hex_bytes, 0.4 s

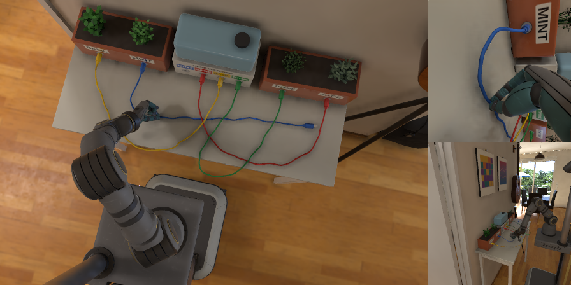R -169 1123 244, 54 83 -11, 20 0 98, 0, tips 11 34 105, 14 43 106, 5 37 56. Base. Camera 1138, 2 99 14, 100 -2 0

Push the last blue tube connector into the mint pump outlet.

98F79E711763814710FF6800800800800800800800800800800800800
